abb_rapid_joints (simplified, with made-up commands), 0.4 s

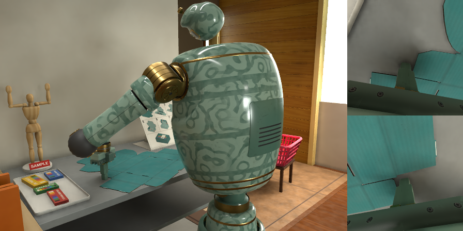R joints 82 40 -105 97 94 -78 60, 469 -203 732, 0 0 -100, 42 -91 0, 0. L joints 45 44 -52 97 87 -107 99, 471 272 732, 1 -1 -100, 42 -91 1, 0. Torso joints 272. Base. Camera -623 766 1209, 77 -62 -18, -63 -78 -2
T_ROB_R: MoveAbsJ [82.2,40.1,-104.7,96.9,93.8,-78.1,59.9], v10, fine, tool0;
T_ROB_R: g_MoveTo 0.0;
T_ROB_L: MoveAbsJ [45.4,44.1,-52.4,97.0,87.5,-106.7,99.4], v10, fine, tool0;
T_ROB_L: g_MoveTo 0.0;
Set_torso [272.4];
Set_base [0.0,0.0,0.0];

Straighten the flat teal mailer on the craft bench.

T_ROB_R: MoveAbsJ [82.5,39.0,-104.9,98.3,93.5,-78.5,64.0], v40, fine, tool0;
T_ROB_R: g_MoveTo 0.2;
T_ROB_L: MoveAbsJ [45.5,43.9,-52.8,98.0,87.5,-106.8,99.6], v30, fine, tool0;
T_ROB_L: g_MoveTo 0.2;
Set_base [0.1,0.2,0.0];
